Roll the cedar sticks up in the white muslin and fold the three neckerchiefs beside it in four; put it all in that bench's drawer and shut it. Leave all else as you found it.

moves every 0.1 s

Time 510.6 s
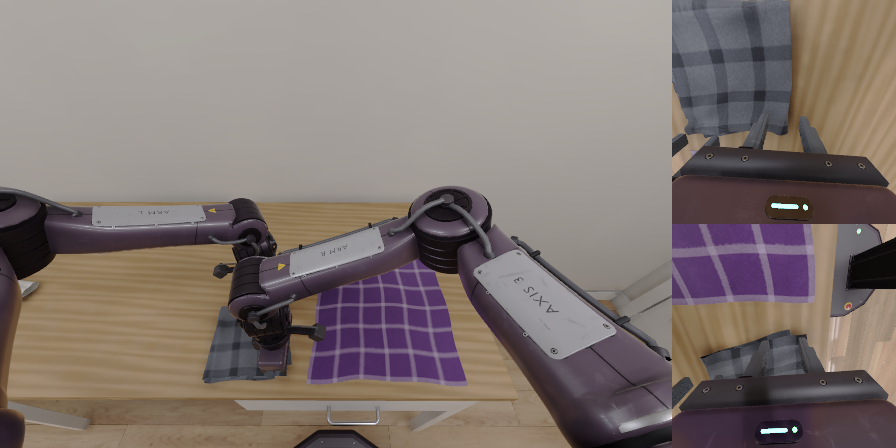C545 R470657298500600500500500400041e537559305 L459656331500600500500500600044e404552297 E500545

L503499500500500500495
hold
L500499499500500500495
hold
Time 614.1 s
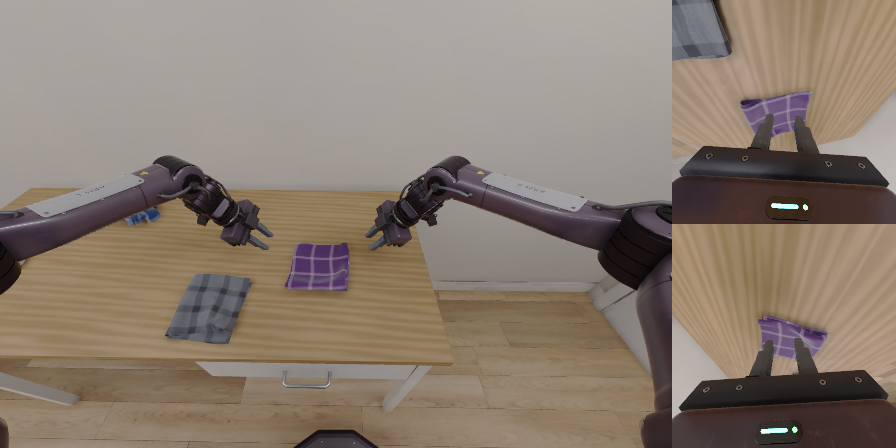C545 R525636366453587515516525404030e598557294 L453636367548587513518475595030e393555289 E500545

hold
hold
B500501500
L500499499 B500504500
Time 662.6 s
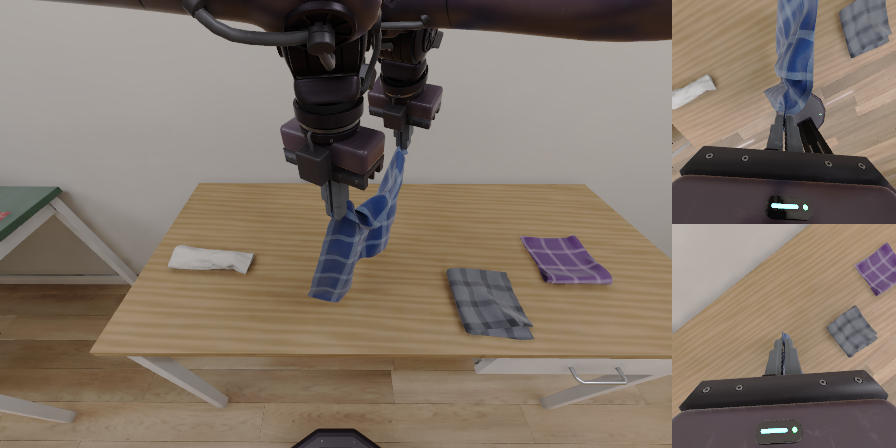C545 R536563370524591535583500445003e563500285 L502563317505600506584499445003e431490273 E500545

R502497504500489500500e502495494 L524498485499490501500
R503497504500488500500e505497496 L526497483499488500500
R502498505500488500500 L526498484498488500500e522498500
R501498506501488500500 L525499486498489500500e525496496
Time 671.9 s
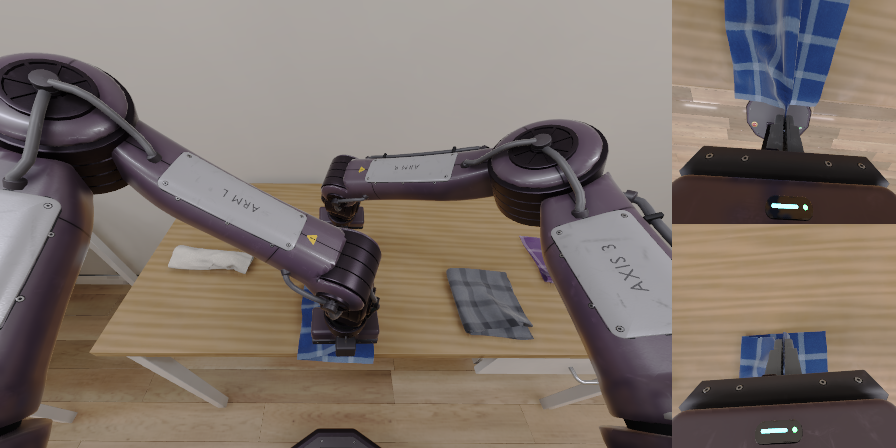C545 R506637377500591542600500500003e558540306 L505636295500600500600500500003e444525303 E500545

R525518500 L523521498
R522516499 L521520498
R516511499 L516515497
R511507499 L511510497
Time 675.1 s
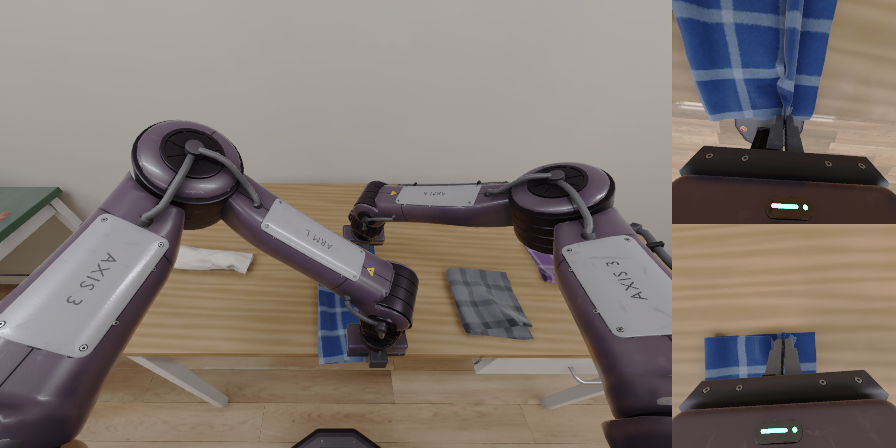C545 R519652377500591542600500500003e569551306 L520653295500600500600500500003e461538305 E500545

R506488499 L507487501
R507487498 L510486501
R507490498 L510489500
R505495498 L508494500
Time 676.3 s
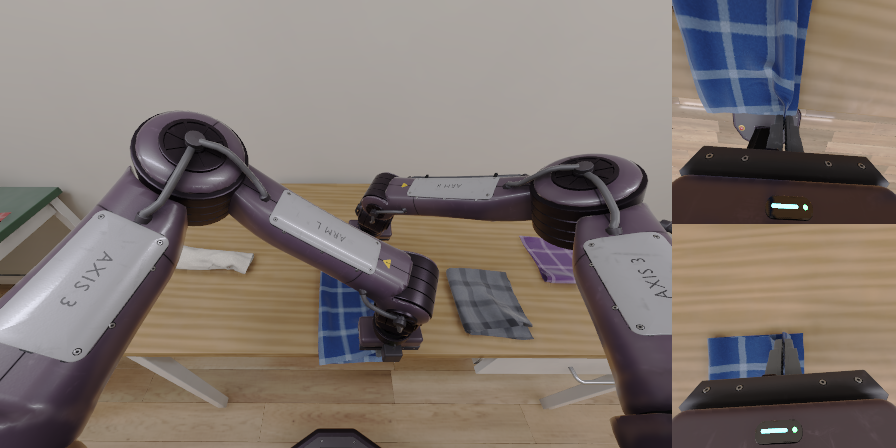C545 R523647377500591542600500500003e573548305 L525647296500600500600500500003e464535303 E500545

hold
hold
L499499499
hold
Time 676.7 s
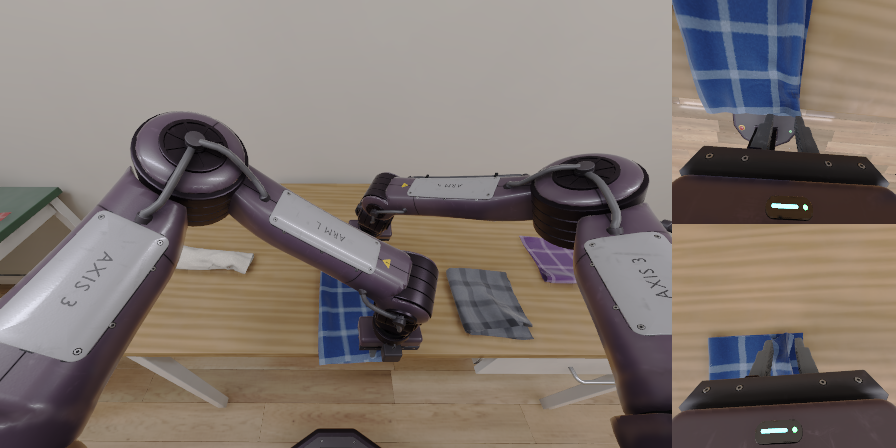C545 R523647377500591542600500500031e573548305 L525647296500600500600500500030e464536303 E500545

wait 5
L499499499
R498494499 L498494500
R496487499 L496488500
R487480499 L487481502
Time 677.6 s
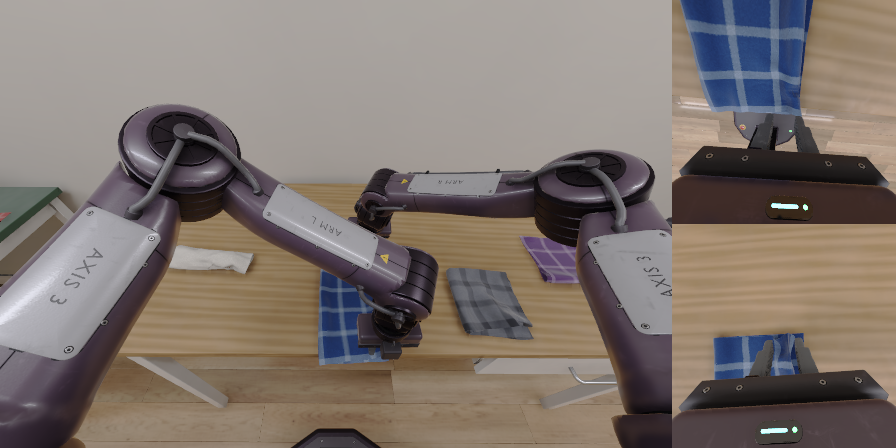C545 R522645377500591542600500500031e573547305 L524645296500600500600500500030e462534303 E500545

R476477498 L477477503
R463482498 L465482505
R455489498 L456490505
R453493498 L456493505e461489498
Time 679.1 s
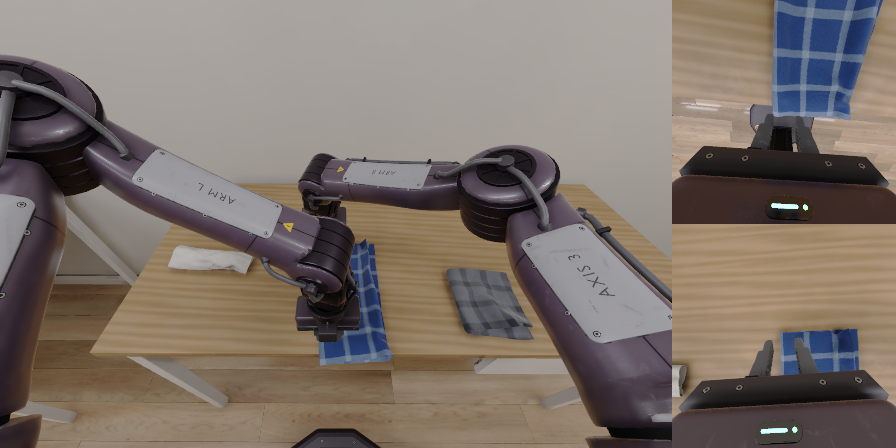C545 R493636377500591542600500500031e550546307 L497636301500600500600500500030e435524302 E500545

hold
R501499499
hold
hold
R500504499499500500500 L499504499
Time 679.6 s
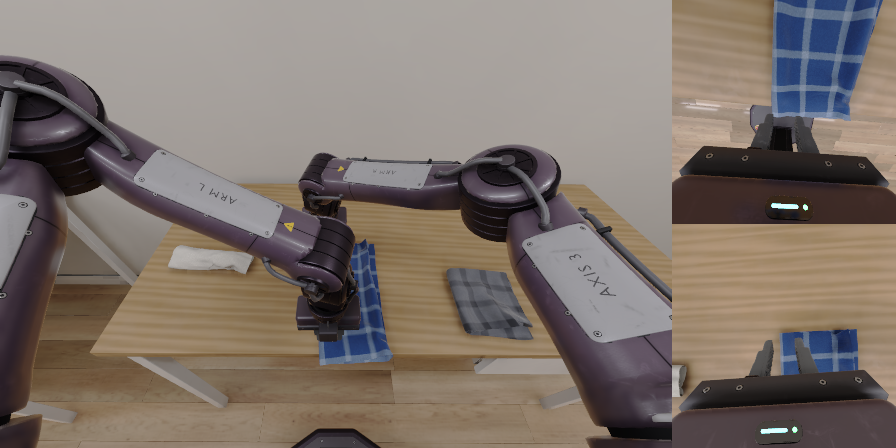C545 R493636377500591542600500500031e550546307 L497636301500600500600500500030e436524302 E500545

R500510500498500500497 L497511499
R499519501496500500500 L495520499
R498525502495500500500 L493526499
R498524502496500500500 L494526498
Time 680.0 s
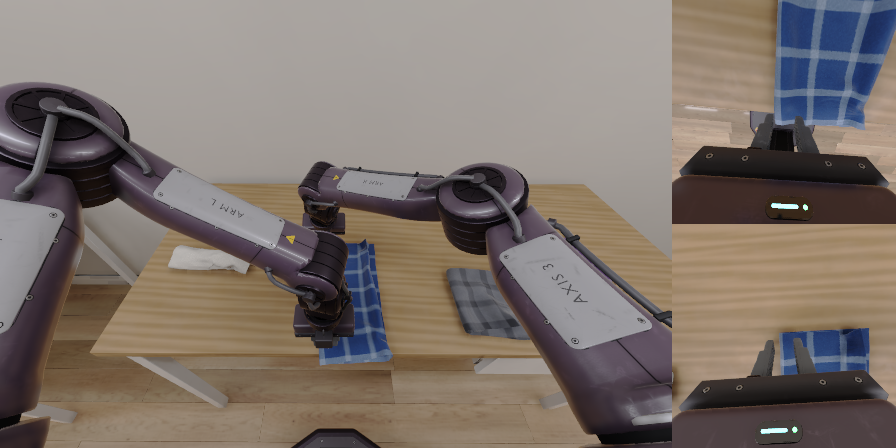C545 R493645378500593536600500500028e546552307 L494646301500600500600500500030e436529304 E500545

R499520501497500500500 L496522498
R500516499 L498517499
R501513498 L500514499
R501510499 L500512498e505507502
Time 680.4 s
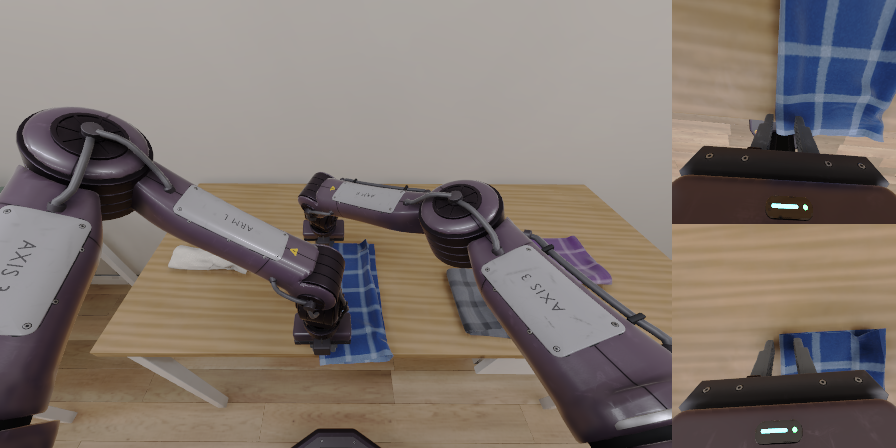C545 R493652378500594534600500500028e542557306 L494653301500600500600500500030e437535306 E500545

R501508499 L500509499
R501504499 L501505500
L500501499
hold
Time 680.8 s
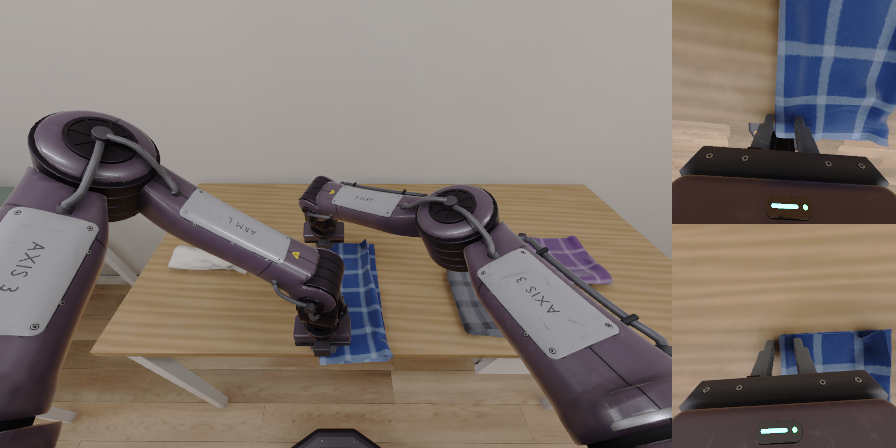C545 R493654379500594534600500500027e541559306 L494655301500600500600500500030e438536306 E500545

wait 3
R501500498
hold
hold
R501500498500500500496 L500501499500500501495
hold
R500500499 L499500499500500500500
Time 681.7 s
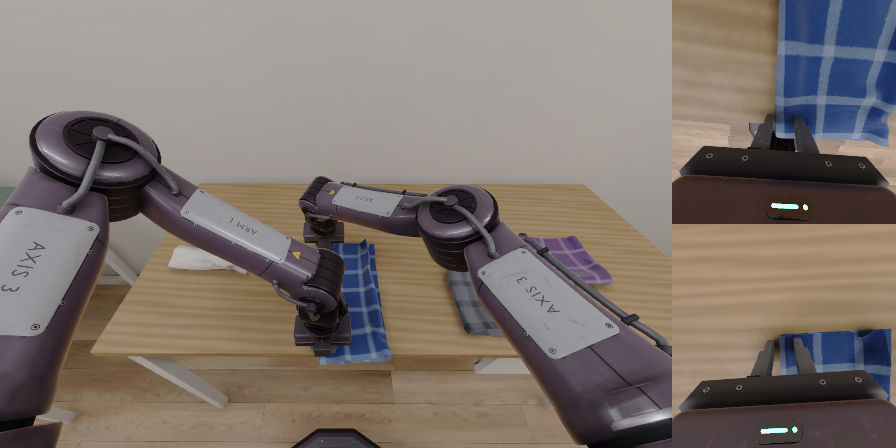C545 R493654379500594534600500500027e541559306 L494655301500600500600500500030e438536306 E500545

R500500499
hold
L500501499500500501497
hold
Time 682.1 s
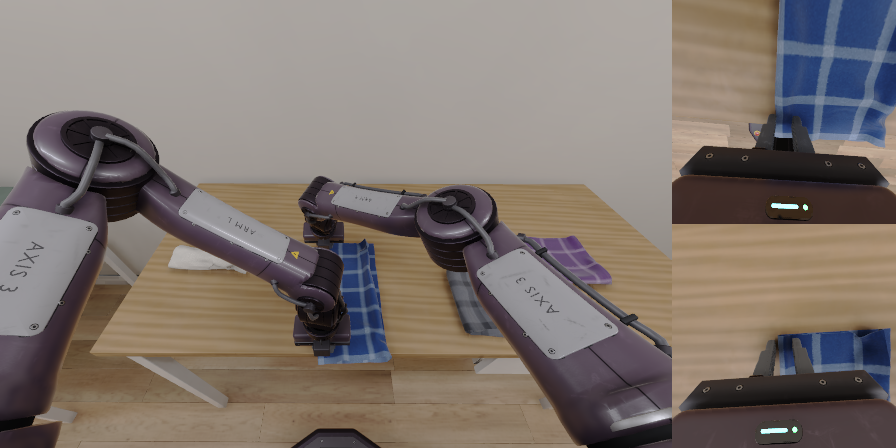C545 R493654379500594534600500500024e540559306 L494655301500600500600500500022e438536306 E500545

L500500499500500500500
R500500498500500500495 L500500499500500500496
L499501499
hold
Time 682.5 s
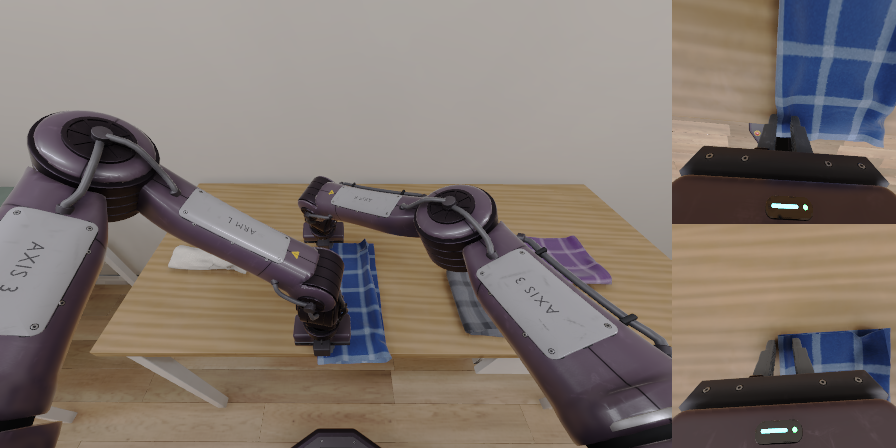C545 R492654379501594534600499500024e540559306 L494655301500600500600500500019e438536306 E500545

hold
R499500499500500501495 L499501499500500500495
hold
R500500499500500500497 L498501498
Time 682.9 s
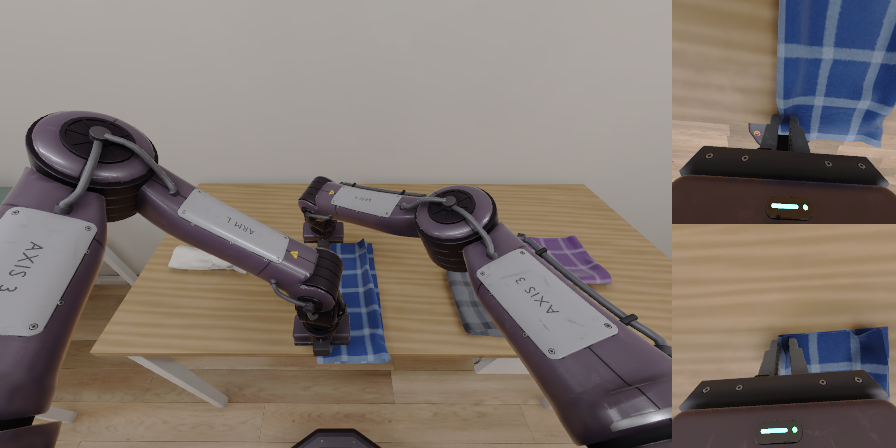C545 R492654379500594534600500500014e540559306 L493655301501600500600499500014e438536307 E500545

hold
L499501499500500501497
R500500499500500500497 L499501499500500501505
L499501499500500500506
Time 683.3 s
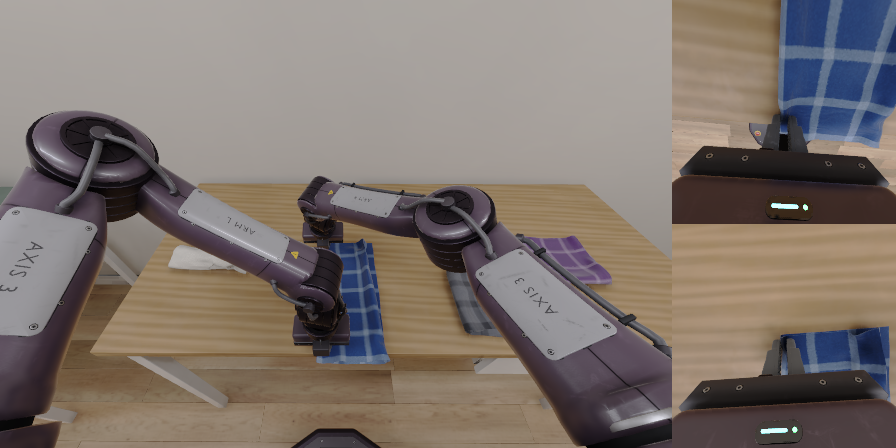C545 R492654379500594534600500500008e540559306 L493655301500600500600500500011e438536306 E500545

hold
hold
R500500499500500500497 L499501499500500501505
hold
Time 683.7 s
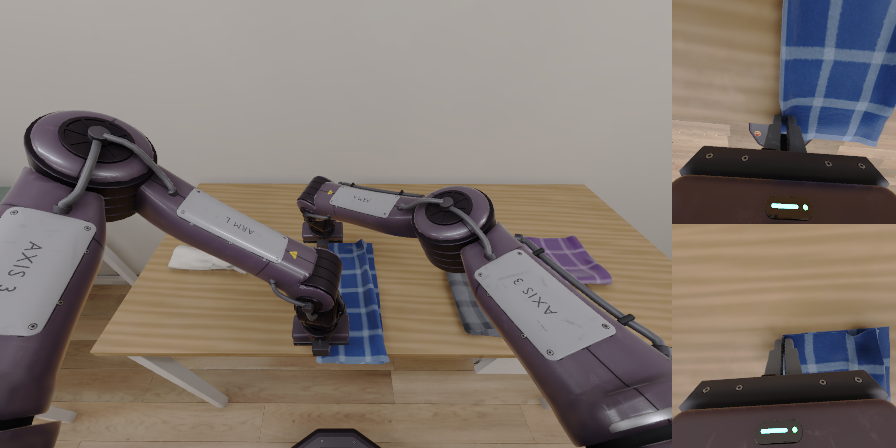C545 R492654379500594534600500500003e539560306 L493655301500600500600500500007e437536306 E500545

R501500499500500500497 L499501498500500500505
hold
L500501498500500500505
R501500499501500500505
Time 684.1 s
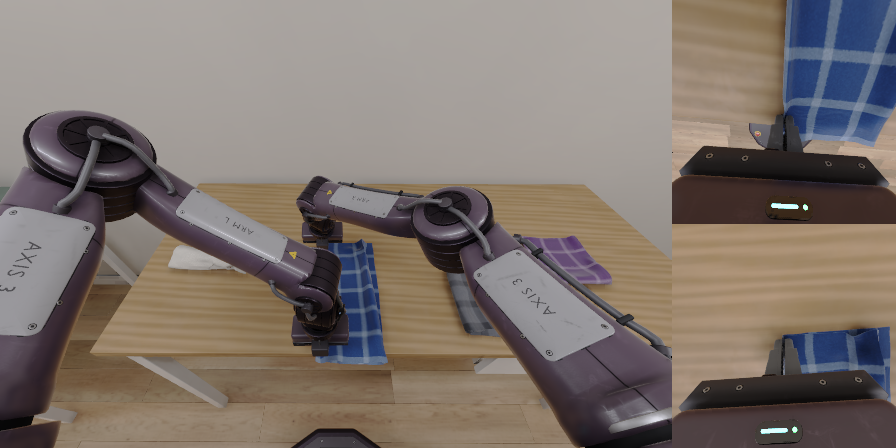C545 R492654379500594534600500500003e539560305 L493655301500600500600500500002e437536306 E500545

L500501498499500500505
hold
hold
hold
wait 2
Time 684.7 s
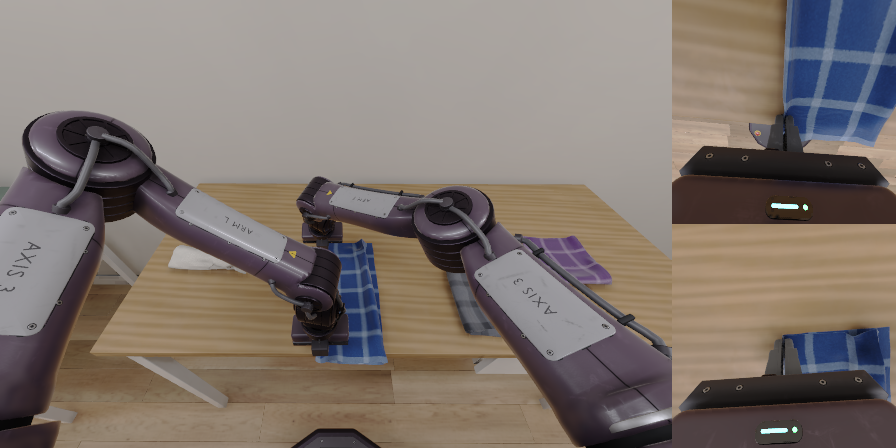C545 R492654379500594534600499500003e539559306 L493655301500600500600500500002e437536306 E500545

R503495499 L502495498
R506487499 L505488498
R512475500 L511476499
R517466499501500501500e522475504 L517466499e502491497
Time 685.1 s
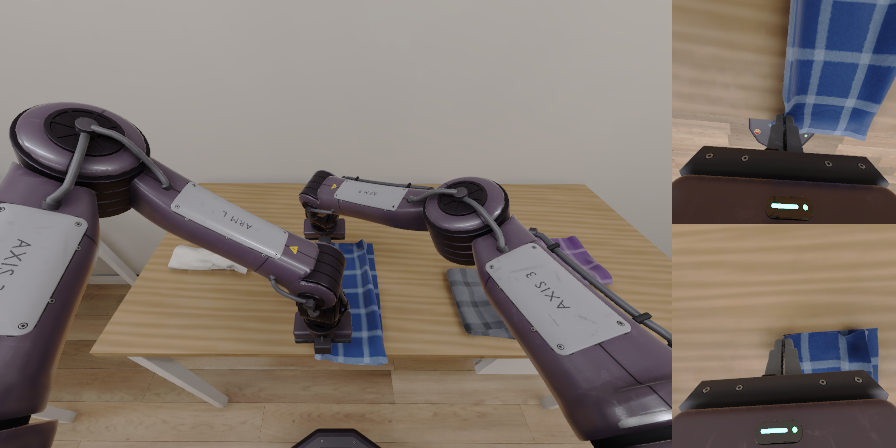C545 R494649378501594534600499500003e544555306 L495649301501600500600499500002e438533305 E500545

R523462499 L522462498e510479494
R529461499501500500500 L527462498e518473492
R533462499 L531463498
R535464500501501500500 L533465499
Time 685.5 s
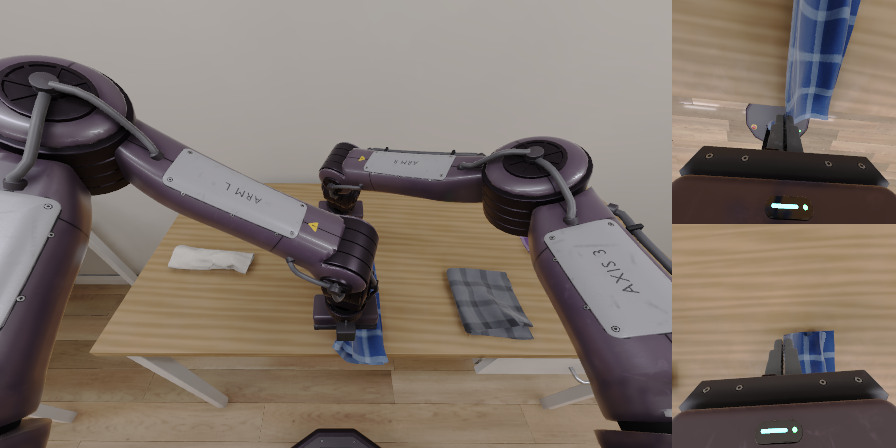C545 R506632378500593536600500500003e558542307 L506633301500600500600500500002e443524302 E500545

R535465500 L533466499
R535465500 L534466499
R535465500 L534466499
R534465500 L532466498
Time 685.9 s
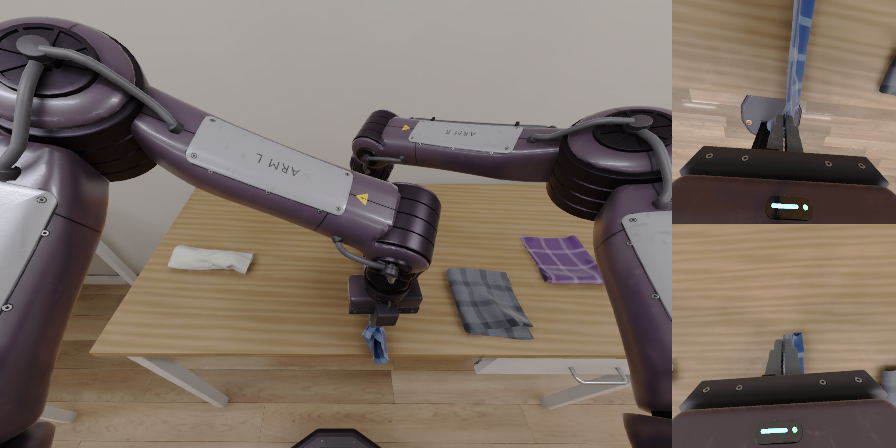C545 R521617378500593537600500499003e573534303 L521618301500600500600500500002e453518299 E500545

R532467499501500500500 L530468498
R529471500 L527472498
R521478500 L519480498
R511486500 L510488499
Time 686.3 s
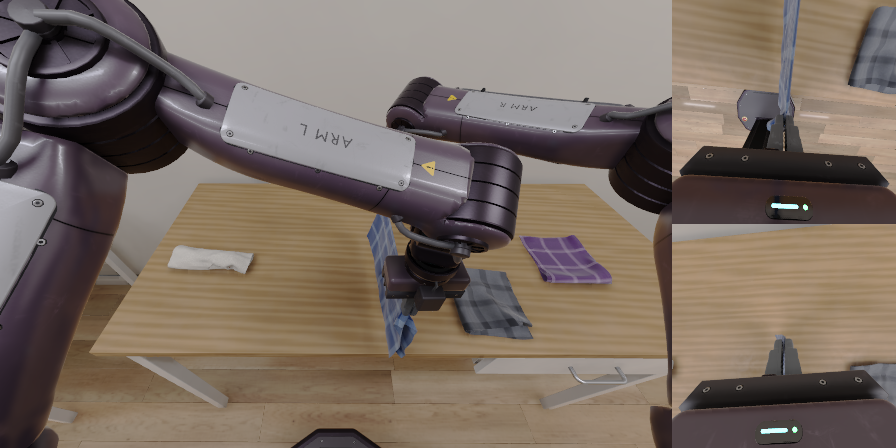C545 R533605378500593537600501499003e582528298 L533606301500600500600500500002e461513295 E500545

R504493500 L503494499
hold
hold
hold
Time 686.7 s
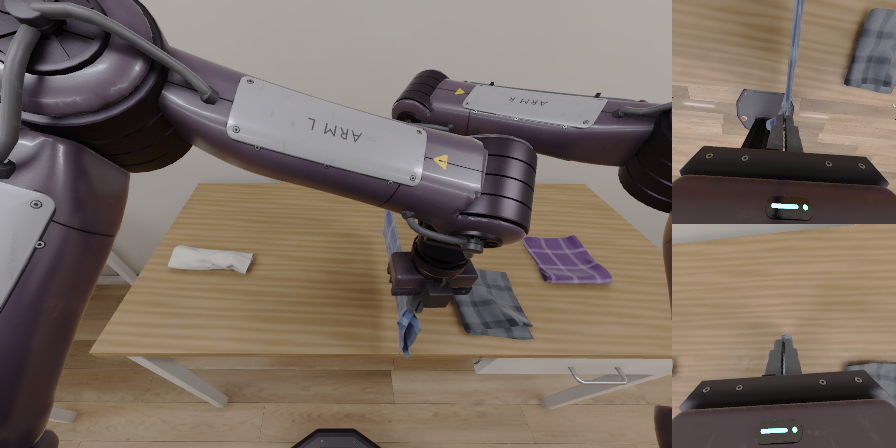C545 R535604378500593537600500499003e583527298 L534604301500600500600500500002e462513294 E500545

hold
hold
hold
hold
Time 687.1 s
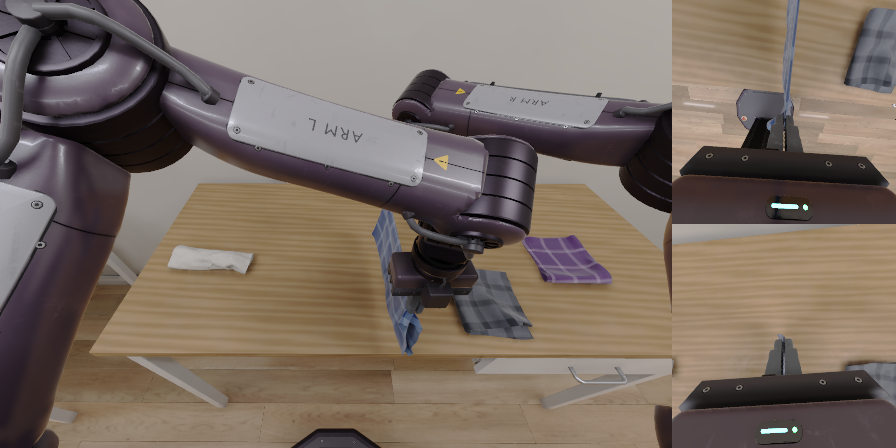C545 R535604378500593537600500499003e583527298 L534604301500600500600500500002e462513294 E500545

hold
hold
hold
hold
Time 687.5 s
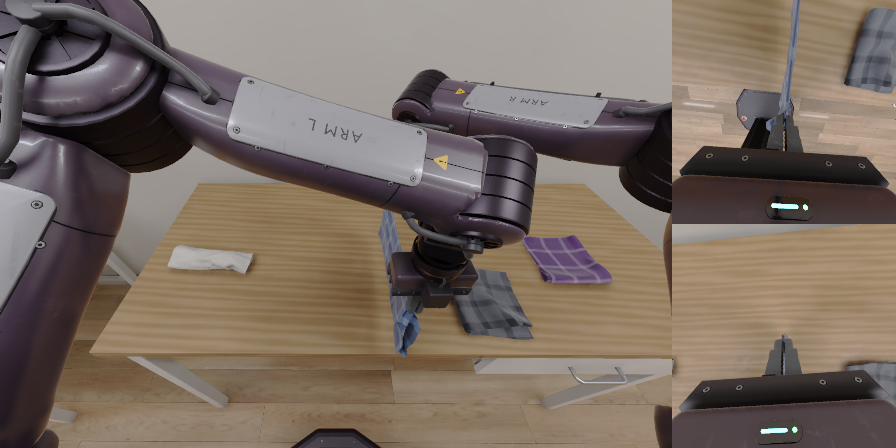C545 R535604378500593537600500499003e583527298 L534604301500600500600500500002e462513294 E500545

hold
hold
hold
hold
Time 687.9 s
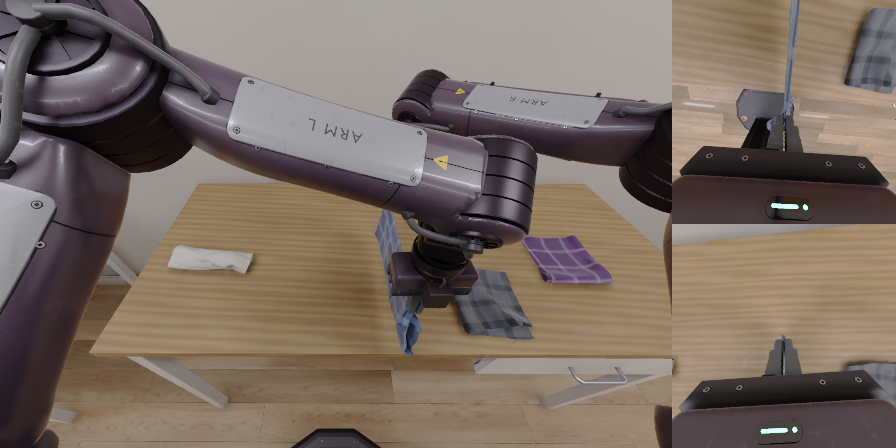C545 R535604378500593537600500499003e583527298 L534604301500600500600500500002e462513294 E500545

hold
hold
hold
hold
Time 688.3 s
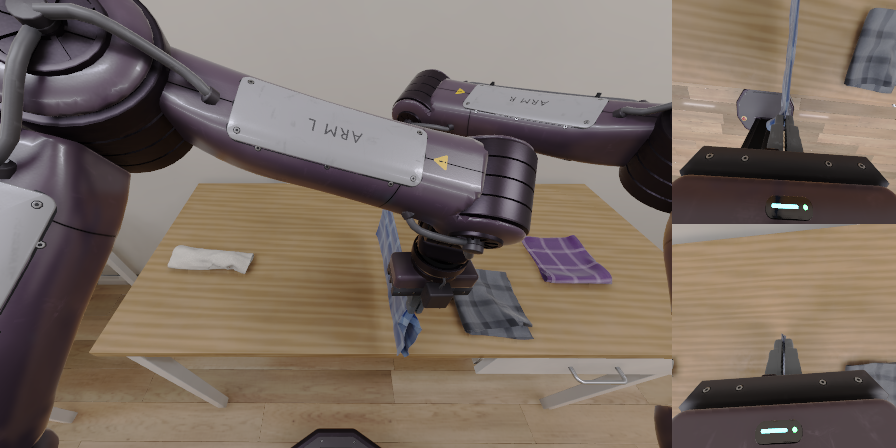C545 R535604378500593537600500499003e583527298 L534604301500600500600500500002e462513294 E500545

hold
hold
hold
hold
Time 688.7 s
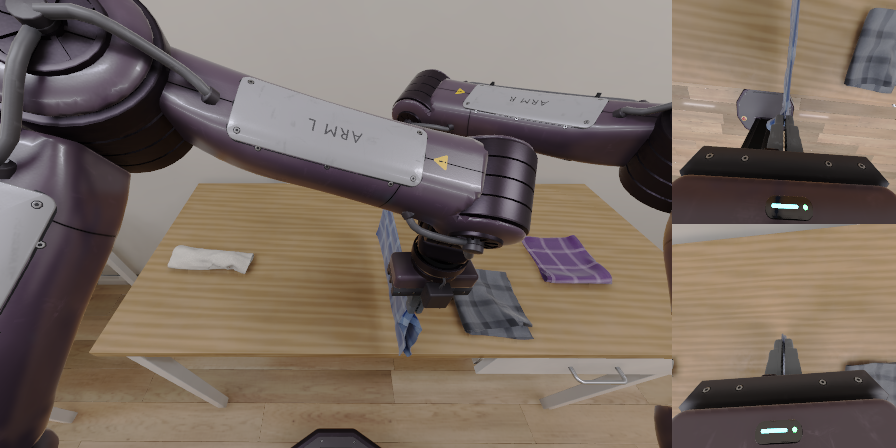C545 R535604378500593537600500499003e583527298 L534604301500600500600500500002e462513294 E500545

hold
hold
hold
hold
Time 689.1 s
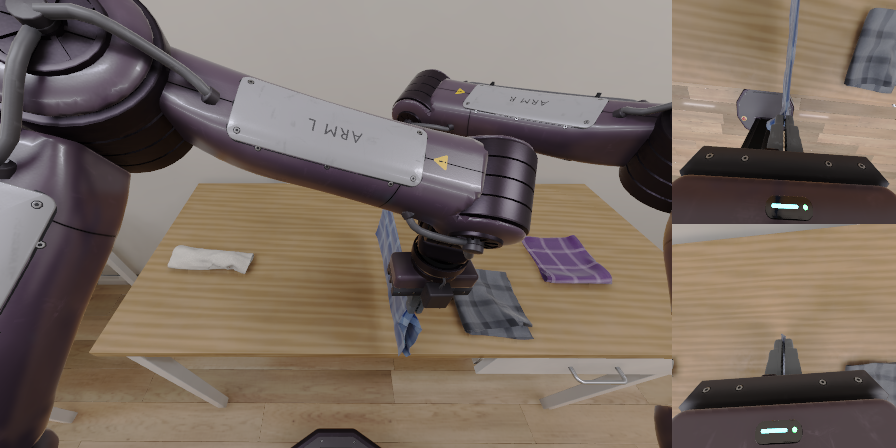C545 R535604378500593537600500499003e583527298 L534604301500600500600500500002e462513294 E500545

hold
R496504499 L496504499
R491510499 L491510498
R484519499 L484518498
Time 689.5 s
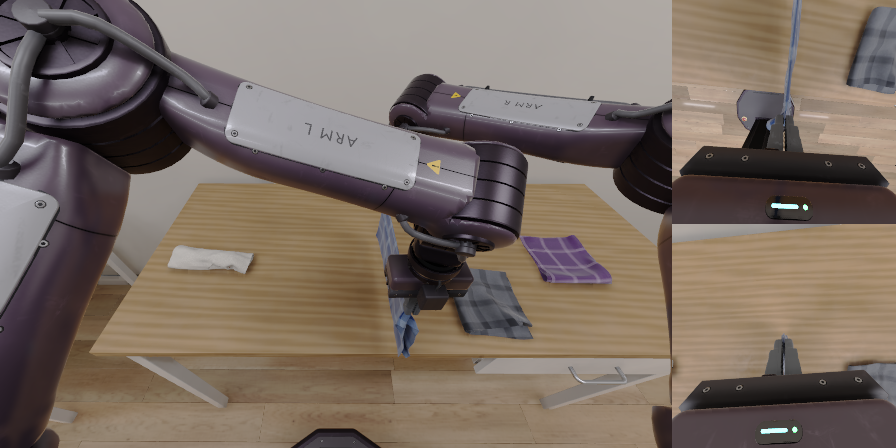C545 R533605378500593537600500499003e582528299 L533606301500600500600500500002e461514295 E500545

R477526498e482510510 L477526498e486509509
R470529498 L470531498500500500500
R466530498 L465531498
R465531499501500500500 L464531498
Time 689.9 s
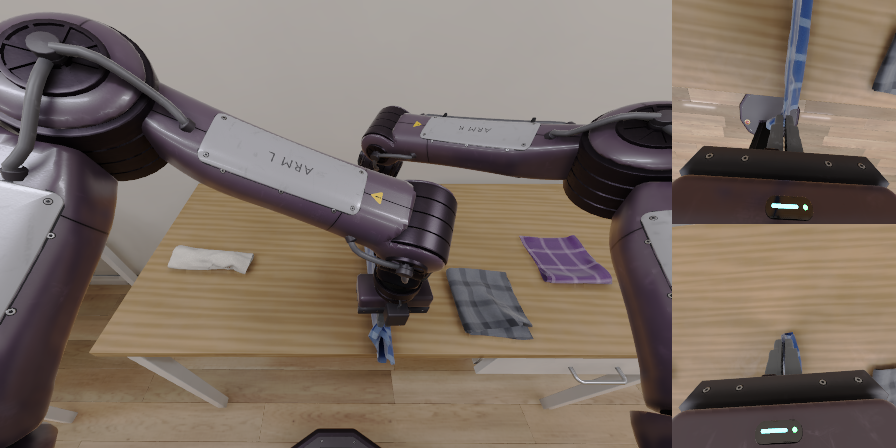C545 R521619378500593537600500499003e573534303 L521620300500600500600500500002e452519299 E500545

R465530499 L464531498
R465530499 L464530498
R465530498502500500500 L464530498
R465530499 L464531498e479512504
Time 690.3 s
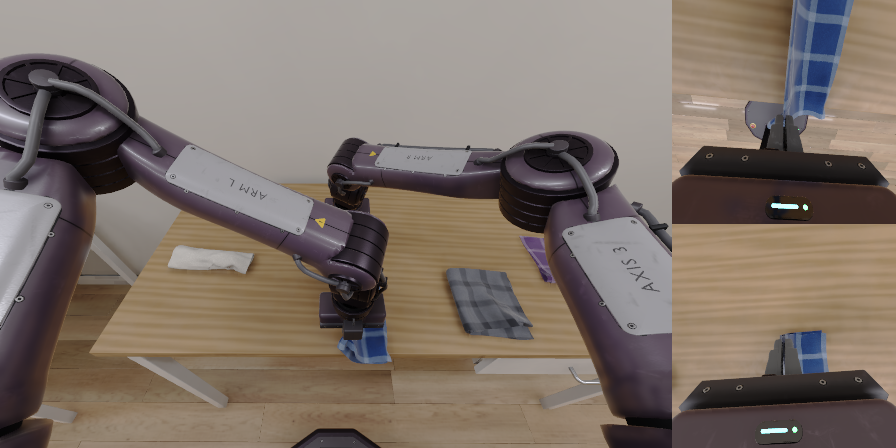C545 R506633378500593538600500499003e559543307 L505634300500600500600500500002e442525303 E500545

R465530499 L465531498
R465530499 L465530498
R466528499 L465529498
R468523499502499500500 L468524499
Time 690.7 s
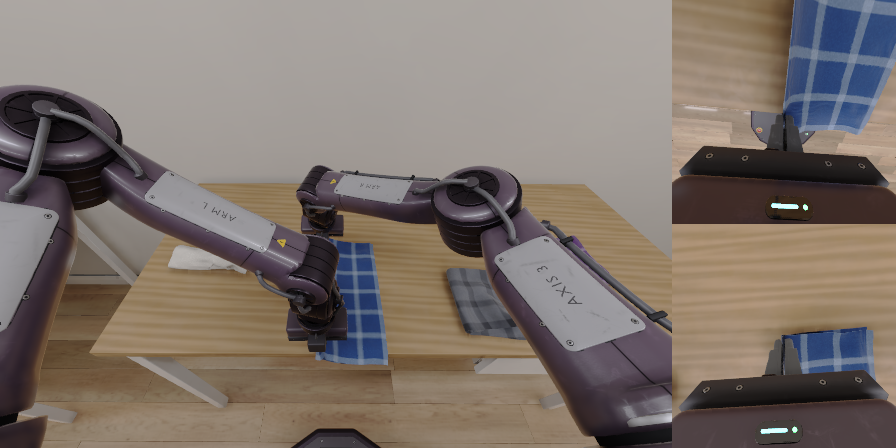C545 R492645378500592538600500499003e542554306 L492646300500600500600500500002e432531304 E500545

R472517499 L472518498e473519499
R479510499502500500500 L479512498e474520499
R487505498e482514492 L486507499e482514499
R496502499 L494502499e493506499
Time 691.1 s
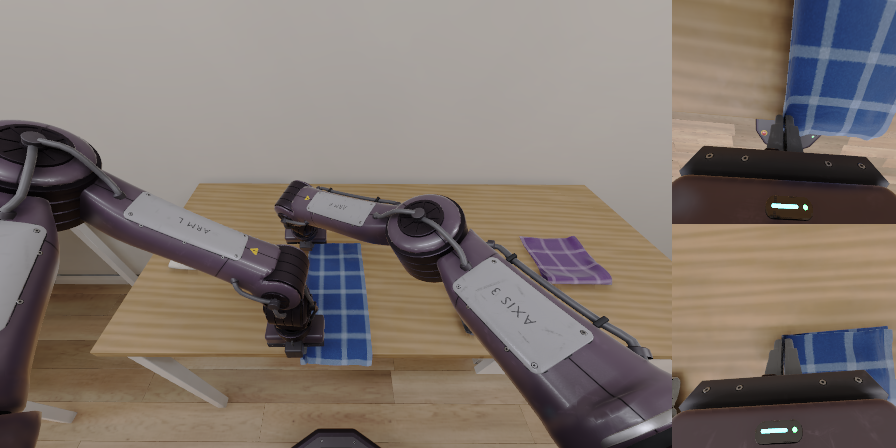C545 R480653378501592540600499500003e531561302 L480654300501600500600499500002e423538304 E500545

R502501499 L499500499e499503500
R502499499501500501500
R502499499
hold
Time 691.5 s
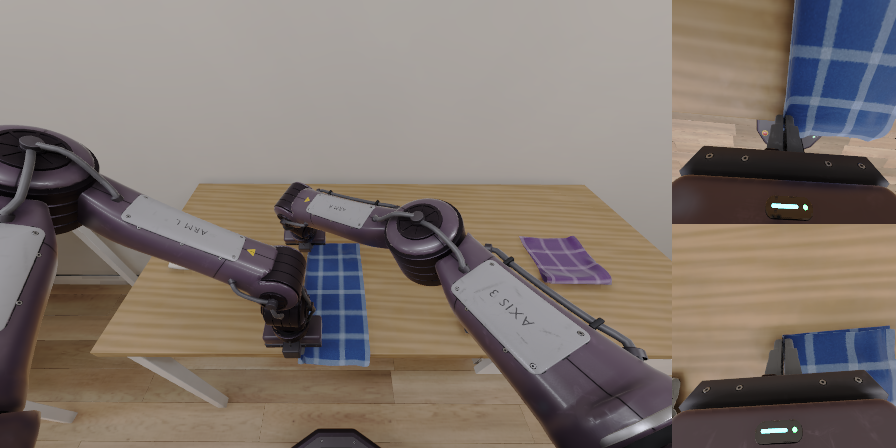C545 R480654378500591540600500500003e530562302 L479654300500600500600500500002e421539304 E500545

R501498499500500500521 L501499499500500500522
R501498499 L500499499
R501499499
R501499499 L500499500
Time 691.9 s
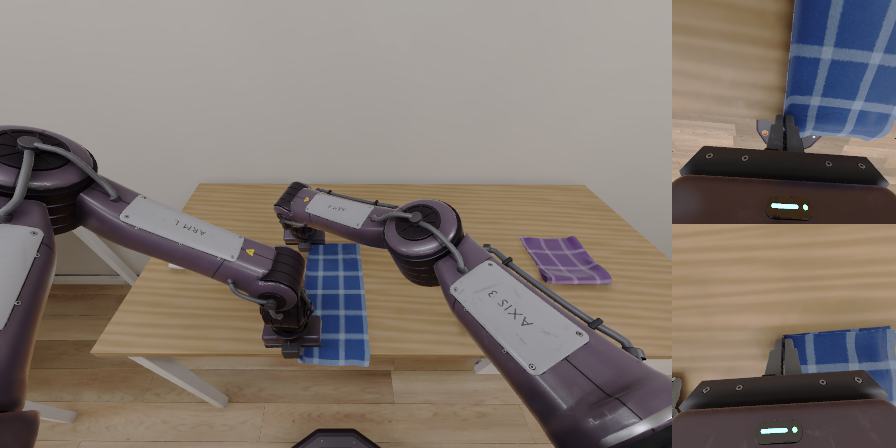C545 R480653378500592540600500500003e530562302 L479654300500600500600500500009e421539303 E500545

hold
hold
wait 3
L501499499
R502498498
